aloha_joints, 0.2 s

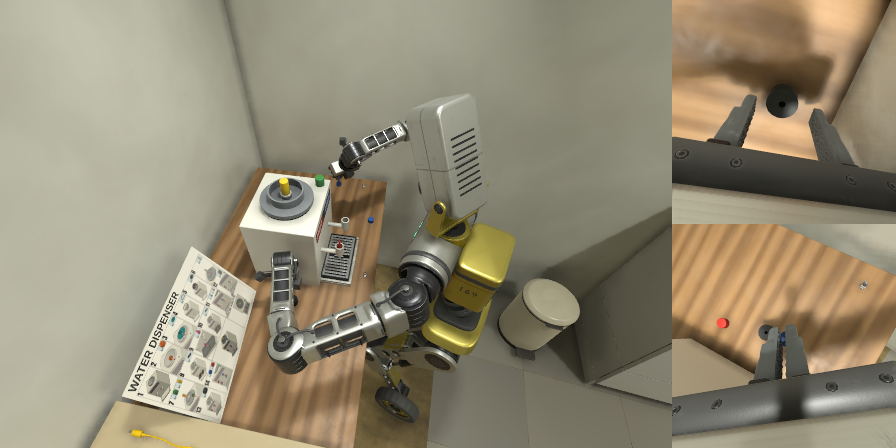R joints 104 47 -103 108 -112 85 -86, 514 -239 205, 43 -25 -87, -51 -86 -1, 6. L joints 73 51 -89 102 -103 81 -107, 433 228 46, 0 0 -100, 34 -94 0, 60. Torso joints 351. Base. Camera 7 610 1066, 34 -55 -76, -86 -51 -1
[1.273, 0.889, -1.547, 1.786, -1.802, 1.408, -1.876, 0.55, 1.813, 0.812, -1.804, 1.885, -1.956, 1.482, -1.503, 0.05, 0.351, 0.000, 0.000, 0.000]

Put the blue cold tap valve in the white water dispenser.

[1.273, 0.889, -1.547, 1.786, -1.803, 1.409, -1.876, 0.55, 1.906, 0.843, -1.784, 2.070, -1.871, 1.579, -1.417, 0.00, 0.351, 0.000, 0.000, 0.000]
